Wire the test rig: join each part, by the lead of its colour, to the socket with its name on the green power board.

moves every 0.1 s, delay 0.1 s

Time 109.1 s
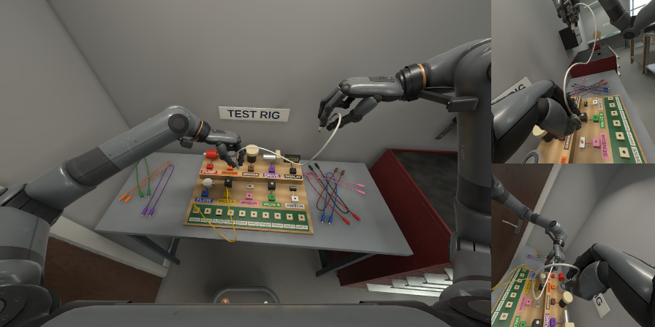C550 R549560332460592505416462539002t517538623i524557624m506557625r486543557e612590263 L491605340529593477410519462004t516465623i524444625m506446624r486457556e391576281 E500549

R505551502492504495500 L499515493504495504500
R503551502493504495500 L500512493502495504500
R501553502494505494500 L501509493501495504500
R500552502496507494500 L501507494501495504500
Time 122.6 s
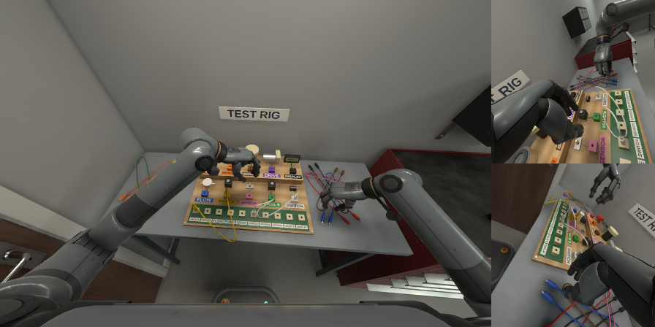C550 R579642319500600501409500541021t517528623i525566624m506565624r487540566e613597224 L500616337527596489415518450027t517475623i525432625m506432625r487460567e408607271 E500549

L475468529496504496500
L479463526494502498500
L484458522492499501500
L491455517491496505500
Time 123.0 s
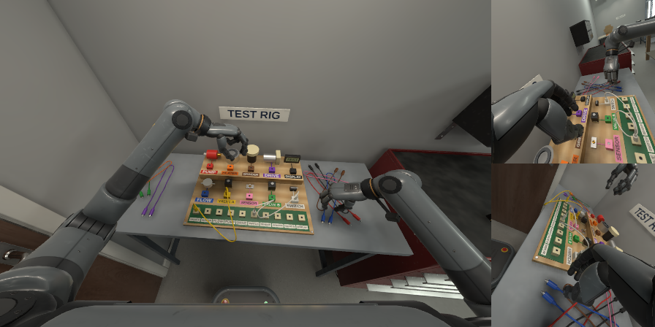C550 R579642319501600501409500541021t517528623i525566624m506565624r487540566e613597224 L491603347531594482414519453027t517475623i525432625m506432625r487460567e408599280 E500549

R500500500 L497456512492494508500
L501460509493492509500
L502470505495493507500
L502482503498496505500
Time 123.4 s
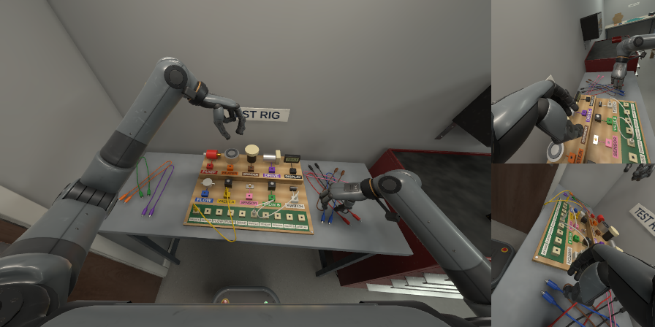C550 R579642319501600501409500541021t517528623i525566624m506565624r487540566e613597224 L489582353523593472418503443027t517475623i525432625m506432625r487460567e410586292 E500549

L501492501499498503500
hold
hold
R498505498
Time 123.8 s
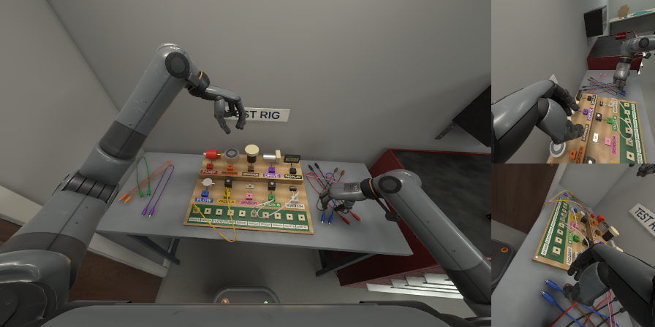C550 R579642319501600501409500541021t517528623i525566624m506565624r487540566e613597224 L489579354520594471419499441027t517475623i525432625m506432625r487460567e411582296 E500549

R495512495 L500500500
R491519492500499501500
R489524491
R491523493
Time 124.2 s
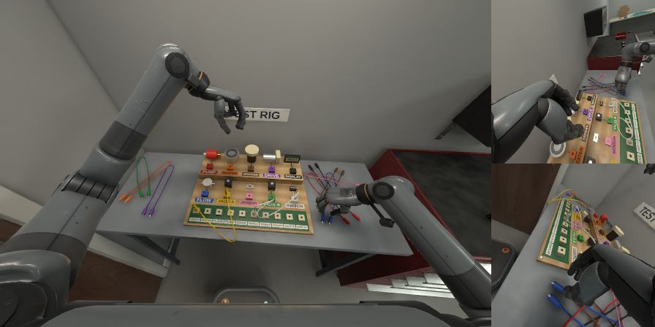C550 R576647317500600501408500540021t517528623i525566624m506565624r487540566e612599222 L489579354520594471419499441027t517475623i525432625m506432625r487460567e411582295 E500549

R495518496
R497513498
R499509499
R501505502
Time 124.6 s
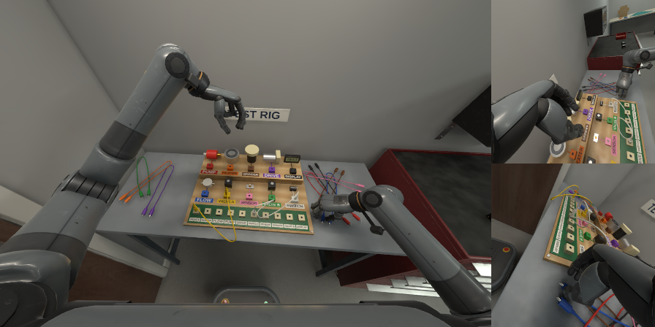C550 R574656315500600501408499540021t517528623i525566624m506565624r487540566e610601220 L489579354520594471419499441027t517475623i525432625m506432625r487460567e411582295 E500549

R502502504
R502501505
R502501505
R501501501
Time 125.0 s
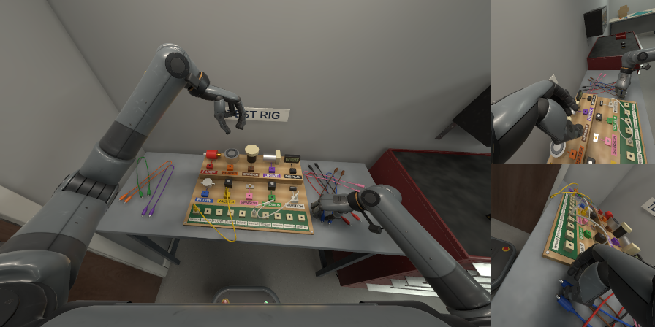C550 R574657317500600501408499540021t517528623i525566624m506565624r487540566e610601222 L489579354520594471419499441027t517475623i525432625m506432625r487460567e411582295 E500549

R499501497
R497501495
R497501495
R499501497
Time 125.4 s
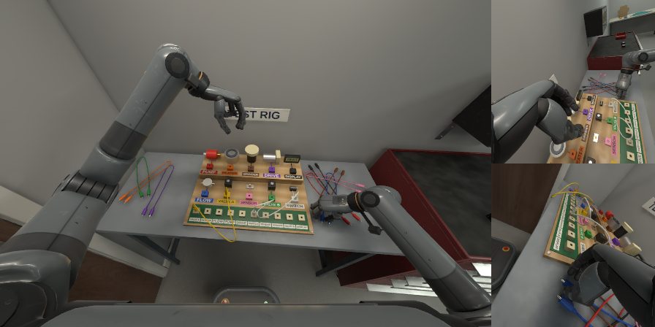C550 R574658316500600501408499540021t517528623i525566624m506565624r487540566e609601221 L489579354520594471419499441027t517475623i525432625m506432625r487460567e411582296 E500549

R501501501
R501502503
R501502502
hold
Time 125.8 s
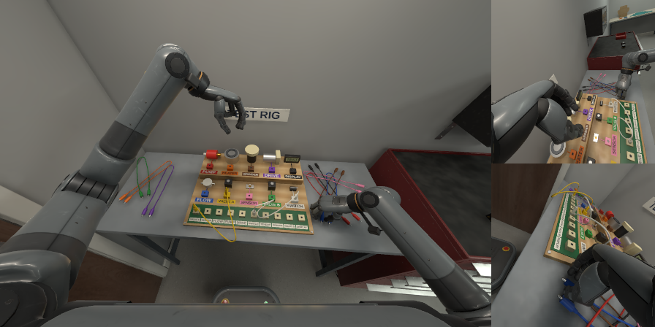C550 R574658316500600501408499540021t517528623i525566624m506565624r487540566e609602221 L489579354520594471419499441027t517475623i525432625m506432625r487460567e411582295 E500549

hold
Rt499499500
hold
Rt499501500i500498500m500498500
R500500501t499503500i500496500m500495500
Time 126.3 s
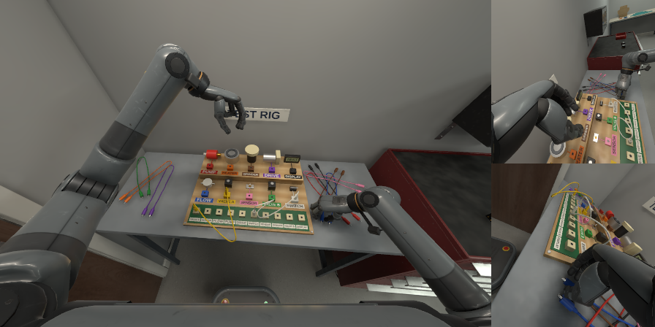C550 R574658316500600501408499540021t517528623i525566624m506565624r487540566e609602221 L489579354520594471419499441027t517475623i525432625m506432625r487460567e411582296 E500549

hold
Rt500503500i500496500m500495500
Rt500503500i500496500m500495500
Rt500503500i500496500m500495500
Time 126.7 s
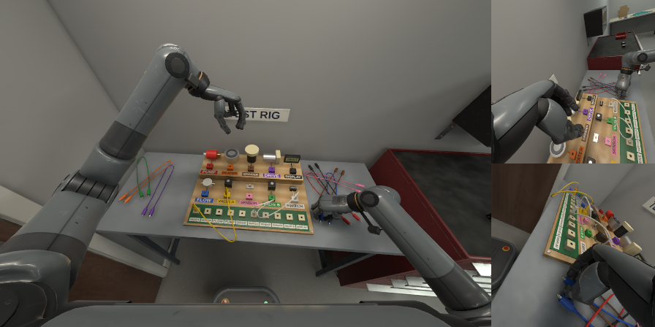C550 R574658316500600501408500540013t517531623i525561624m506560624r487540566e609602222 L489579354520594471419499441027t517475623i525432625m506432625r487460567e411582295 E500549

Rt500503500i500496500m500495500
R500501500t500499500i500495500m500501500
Rt501503499i500499499m500498499
Rt501509497i500497498m500496497r500500498
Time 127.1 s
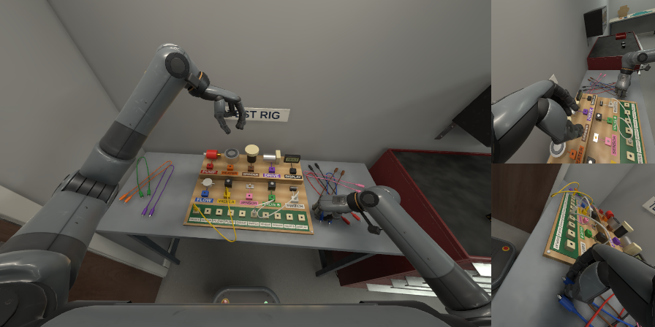C550 R574658316500600501408499540010t517531624i524558625m506557625r487540566e609602222 L489579354520594471419499441027t517475623i525432625m506432625r487460567e412582296 E500549

Rt502515496i500495498m500493497r500500497
R500502499 L500500500
Rr500500497
Rt501513496i500494498r500500497
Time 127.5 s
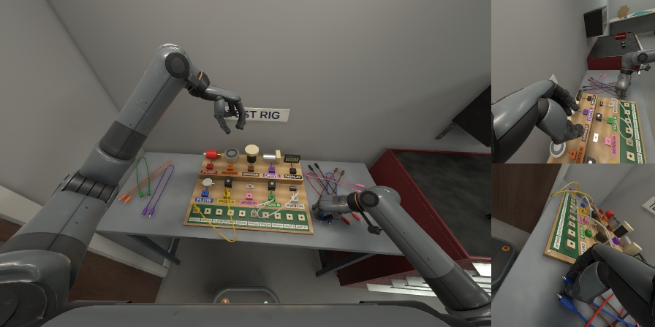C550 R574658316500600501408499540007t517533623i525558624m506556624r487541564e609602222 L489579354520594471419499441027t517475623i525432625m506432625r487460567e411582296 E500549

R500501500
Rr500500497
hold
hold
